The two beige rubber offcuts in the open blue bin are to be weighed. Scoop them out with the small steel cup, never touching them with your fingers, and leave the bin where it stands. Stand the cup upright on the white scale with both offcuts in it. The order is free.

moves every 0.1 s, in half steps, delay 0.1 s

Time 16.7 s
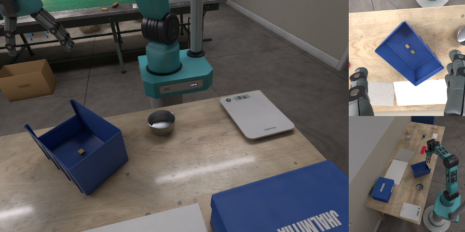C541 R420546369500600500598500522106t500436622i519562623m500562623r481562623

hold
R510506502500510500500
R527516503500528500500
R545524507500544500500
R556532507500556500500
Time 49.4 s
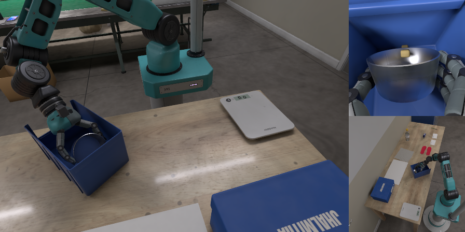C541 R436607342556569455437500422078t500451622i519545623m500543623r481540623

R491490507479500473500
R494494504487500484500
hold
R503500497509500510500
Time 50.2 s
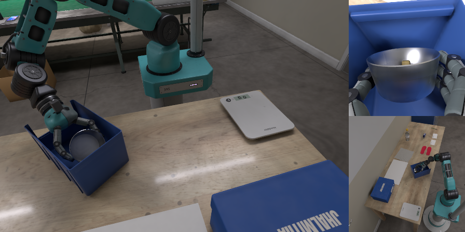C541 R435605342560564452437500422078t500451622i519545623m500543623r481540623

R509500493522500529500
R509500493522500529500
R509498493522500529500
R508498492523500527500
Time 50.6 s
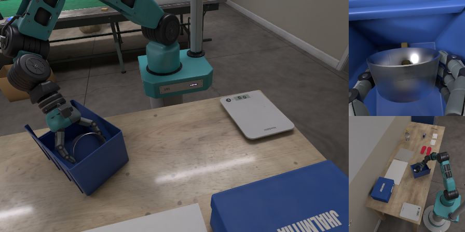C541 R436605341545582464437500422078t500451622i519545623m500543623r481540623

R509500493523500527500
R509500493522500529500
R509500493521500527500
R505500493514500517500
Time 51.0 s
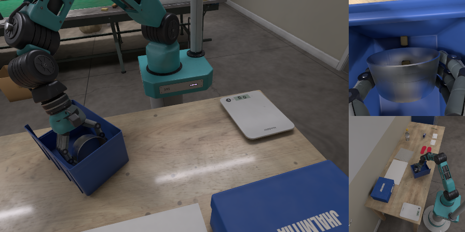C541 R437605340530592476437500422078t500451622i519545623m500543623r481540623

hold
hold
hold
R514508493501500503500
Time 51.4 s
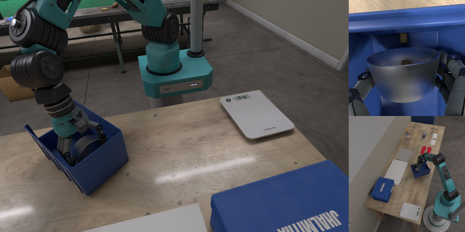C541 R438605339520597484437501422078t500451622i519545623m500543623r481540623

R525518487504500506500
R522520490
R508516497501500503500
R500508500
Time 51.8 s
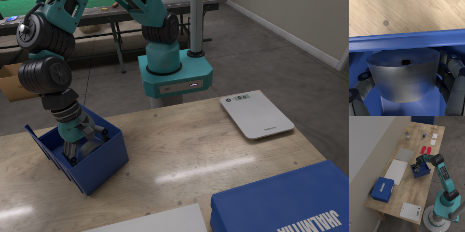C541 R442608338518597486437500422078t500451622i519545623m500543623r481540623

R500504500
R493504506
R487504510
R484504513
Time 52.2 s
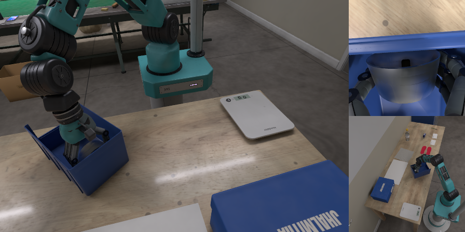C541 R441609338517597486437500422078t500451622i519545623m500544623r481540623

R484506513r500485499
R484510513499500497500
R486512511495500496500
R491510507495500496500m500480499r500488499
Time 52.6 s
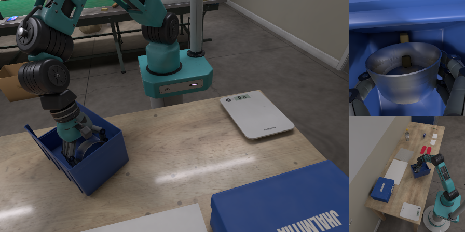C541 R438610341518597485437500422077t500452622i519545623m500544623r481536623

hold
R500500500t500534495i500480499m500478499r500496499
hold
R502498501502500501500
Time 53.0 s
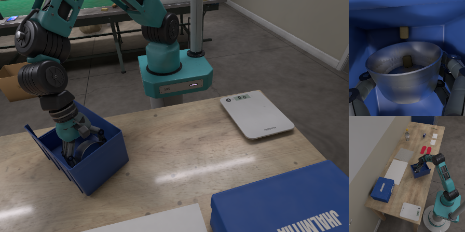C541 R437611341520597483437500422077t500453622i519545623m500544623r481531623

R504496495509500510500
R509490489514500517500
R515486487516500522500
R514486489516500522500
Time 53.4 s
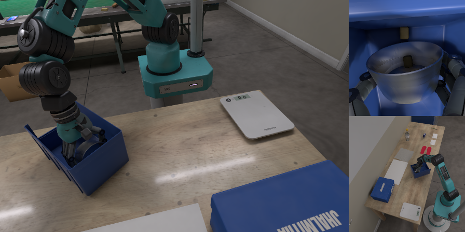C541 R438611341514598489437500422077t500454622i519546623m500545623r481532623

R514486489513500516500
R511488490508500508500
R510494491503500503500
R510500491
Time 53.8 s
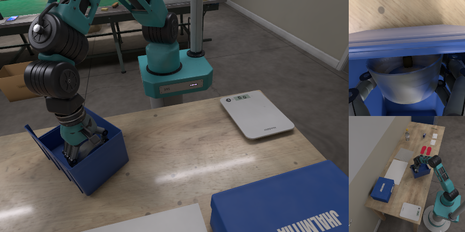C541 R440608338503600498437500422077t500454622i519546623m500545623r481532623

R507508494
R503512499
R500510500
hold
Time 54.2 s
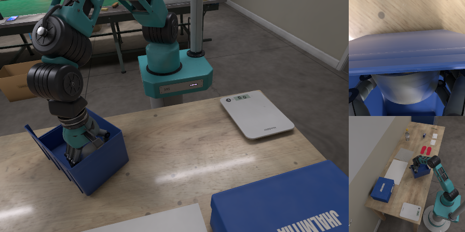C541 R441609337502600498437500422077t500454622i519546623m500545623r481532623

R493504506
R489504510
R485506513
R484506513
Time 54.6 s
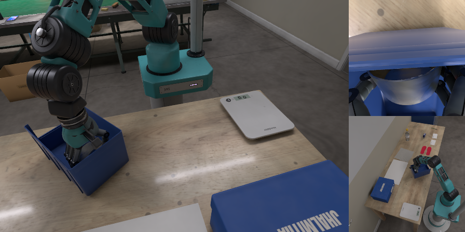C541 R440609338503600498437500422077t500454621i519546623m500545623r481531623

R484510513497500497500t500532496i500478500m500475499r500497500
R484510511495500496500
R490508509497500497500
hold
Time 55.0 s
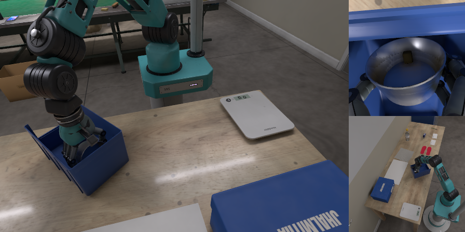C541 R437611341505600496437500422076t500455621i519546623m500546623r481530623

hold
hold
R494502504
R484504513
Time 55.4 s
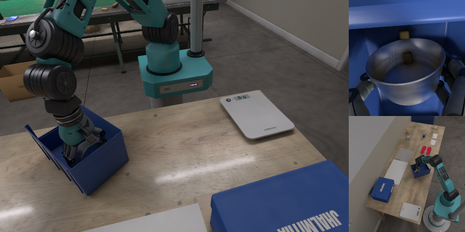C541 R437611341505600496437500422076t500455621i519546623m500546623r481530623

R470504528503510503500
R462502536505518504500
R469502530506514507500
R479504517506506507500
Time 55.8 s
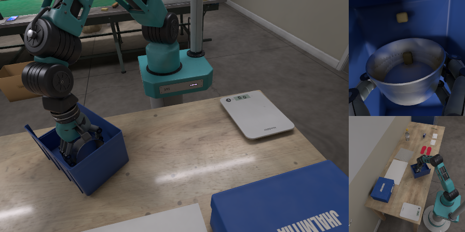C541 R432612346503600497432500426076t500455621i519546623m500546623r481529623

R493504506
Rt500524499i500484500m500481500r500499500
R500506500t500508500i500494500m500493500r500500501
Rt500499500i500501500m500501500r500501500
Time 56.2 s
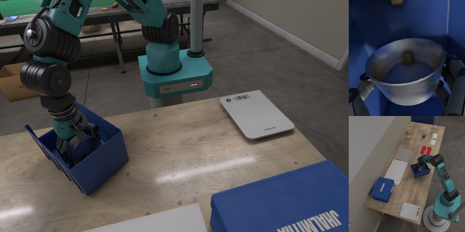C541 R429612348500600500431500428077t500454621i519546623m500546623r481529623

hold
Ri500501500m500501500r500502499
Rt500499500i500501500m500501500r500502500
Rt500498500i500503500m500503500r500504500
